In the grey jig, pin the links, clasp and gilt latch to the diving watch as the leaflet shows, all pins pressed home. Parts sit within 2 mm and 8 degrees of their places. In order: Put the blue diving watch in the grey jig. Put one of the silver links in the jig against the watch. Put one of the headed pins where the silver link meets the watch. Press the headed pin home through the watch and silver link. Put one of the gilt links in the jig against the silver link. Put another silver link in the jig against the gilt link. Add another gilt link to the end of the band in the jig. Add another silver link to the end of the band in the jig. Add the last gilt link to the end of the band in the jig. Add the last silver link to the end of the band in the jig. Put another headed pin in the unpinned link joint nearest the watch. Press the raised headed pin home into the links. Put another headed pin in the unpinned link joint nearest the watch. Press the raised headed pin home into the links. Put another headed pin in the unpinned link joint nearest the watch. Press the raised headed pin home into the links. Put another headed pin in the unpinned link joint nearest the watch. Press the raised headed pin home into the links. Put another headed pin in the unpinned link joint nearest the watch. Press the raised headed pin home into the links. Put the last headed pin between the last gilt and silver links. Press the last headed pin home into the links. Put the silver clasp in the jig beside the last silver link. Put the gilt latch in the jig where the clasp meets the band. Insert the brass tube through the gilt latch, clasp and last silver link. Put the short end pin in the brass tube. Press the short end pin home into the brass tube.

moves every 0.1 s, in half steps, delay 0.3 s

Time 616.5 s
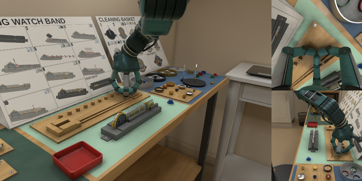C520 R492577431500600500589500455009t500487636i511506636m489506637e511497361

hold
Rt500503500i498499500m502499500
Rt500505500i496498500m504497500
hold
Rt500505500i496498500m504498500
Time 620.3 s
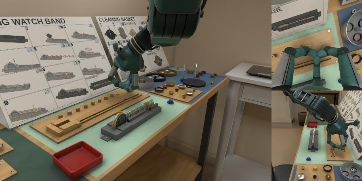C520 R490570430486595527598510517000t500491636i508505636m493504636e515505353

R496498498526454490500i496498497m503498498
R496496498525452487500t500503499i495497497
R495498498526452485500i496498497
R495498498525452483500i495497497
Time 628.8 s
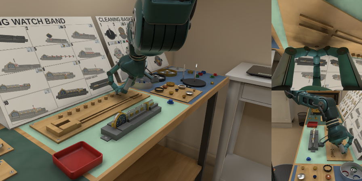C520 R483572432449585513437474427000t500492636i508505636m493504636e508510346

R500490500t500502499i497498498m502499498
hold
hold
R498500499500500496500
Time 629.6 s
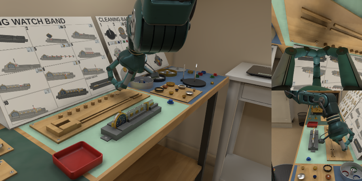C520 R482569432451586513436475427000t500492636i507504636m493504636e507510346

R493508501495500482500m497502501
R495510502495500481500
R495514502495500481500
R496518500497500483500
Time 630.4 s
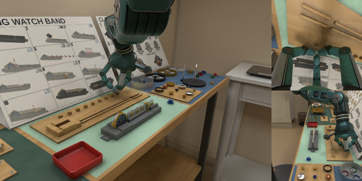C520 R480573432473596507432486429009t500487636i511506636m489506637e500504352

hold
hold
hold
R498502499501492498500i501501501
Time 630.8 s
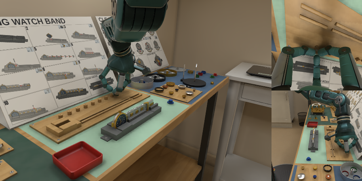C520 R480575432475597506431487429009t500487636i511506636m489506637e499502354

R498502499500482496500
R500502500499476493500i501501502
R500500500501474494500
R501500498500478496500i500500501
R501500498499486497500i500500499
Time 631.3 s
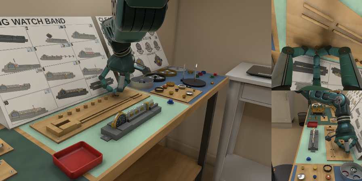C520 R480576432476597504437488423009t500487636i511506636m489506637e499502354

hold
R500504500500498500500
hold
R500504500
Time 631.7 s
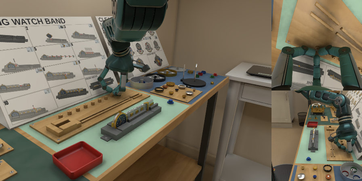C520 R480576432479598501448489415010t500487636i512507637m489506637e499502354

hold
hold
R500502500
Ri500500501
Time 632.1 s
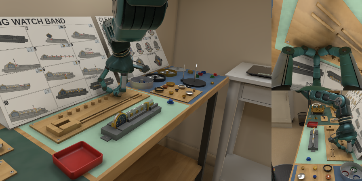C520 R480576432479598501448489415010t500487636i511507636m489506637e499501355

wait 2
R500500500i500500501
R499500502
R499500502
hold
Rt500503500i497498500m503499500
Rt500505500i495497500m504497500
Rm505497500
Rt500505500i495497500m505497500
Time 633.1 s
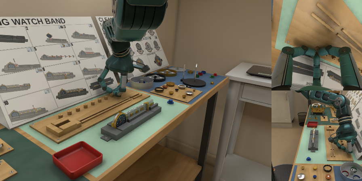C520 R480576432479598501448489415009t500487636i511507637m489506637e499501355

Rt500505500i496498500
Rt500501498i497498497m503498497
hold
Rt500504497i495497496m505497496
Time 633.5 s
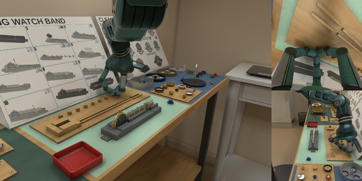C520 R480576432479598501448490415000t500492637i507504637m493504638e499501355

Rt500504499
hold
Ri496498498
hold
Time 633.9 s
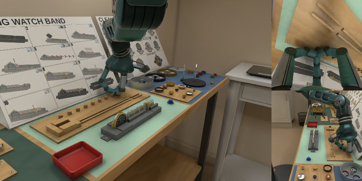C520 R480576432479598501448489415000t500493636i506503636m494503637e499501355

hold
R500500500
R500498500
R500496500
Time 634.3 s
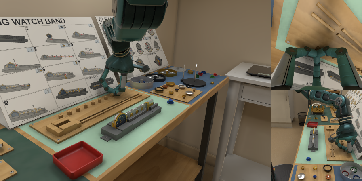C520 R480576432479598501448490415000t500493636i506503637m494503637e499501355

R500494500
R500494500
hold
R501498498
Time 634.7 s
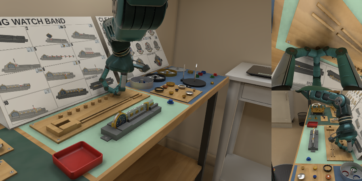C520 R480575432479598501448489415000t500493637i506503637m494503637e499501354

hold
hold
hold
R502500501
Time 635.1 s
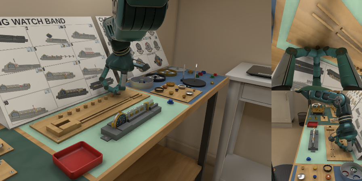C520 R481575432479598500448489415000t500493637i506504637m493504638e499502354

R504500500
R508500497
R509500495
R508500497
R507500499t500502498m504498497
Ri497498498
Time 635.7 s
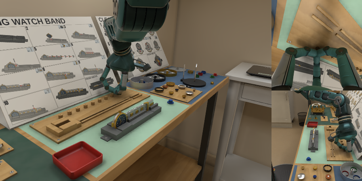C520 R482575431479598500448489415000t500493637i506504637m493504638e500503353

R501502498
R500504500
hold
hold
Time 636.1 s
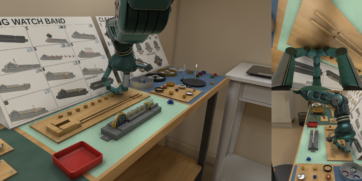C520 R483575431479598501448489415000t500492637i506504637m493504638e501503353

hold
Rt500502498
hold
Rm503498497
hold
hold
Rt500500498i500500498m501499497
Rt500497499i503502499m497502498
Rt500494500i506503500m495503499
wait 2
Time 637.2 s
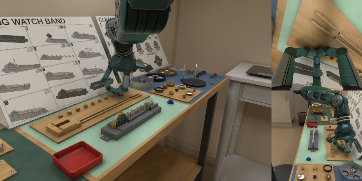C520 R483576431479598501448489415000t500491636i507504636m493504637e501503353

hold
Rt500501500
hold
Ri499500500
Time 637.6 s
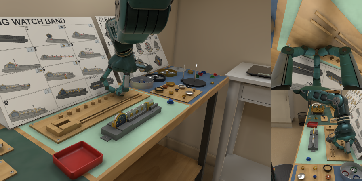C520 R483576431479598501448489415011t500487636i512507637m488507636e501503353

Rm501500500
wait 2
R498498499501500498500
R498496499500502496500
R496496500501504494500
R495496502501506494500
R492498503499506493500
